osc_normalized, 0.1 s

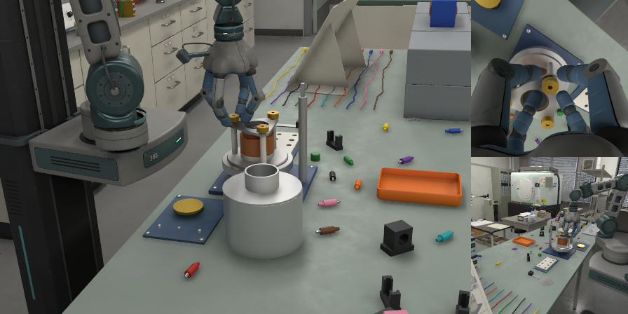R 367 8 151, 1 0 -100, 7 100 0, 37, tips 0 -28 157, 27 0 157, 0 28 157, -28 0 157. Base. Camera 904 -1099 567, -40 83 -39, 91 42 -4

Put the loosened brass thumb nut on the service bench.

[0.000, 0.000, 0.000, 0.001, -0.002, -0.339, 0.53, 0.000, 0.000, 0.000, 0.000, 0.000, 0.000, 0.000, 0.000, 0.000, 0.000, 0.000, 0.000, 0.000, 0.000, 0.000]
